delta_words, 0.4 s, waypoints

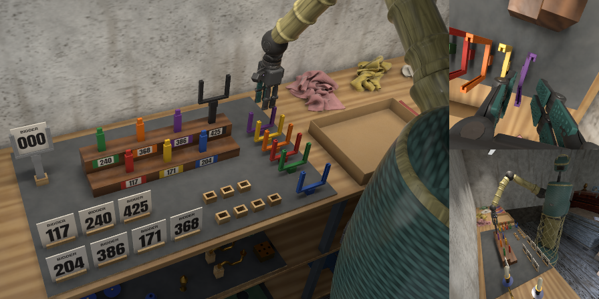R 221 958 1368, 0 100 0, -46 0 89, 36. Base. Camera 1121, 5 66 75, 100 -8 0

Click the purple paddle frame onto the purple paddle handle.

R left 1 down 124 near 1 tipaway 0
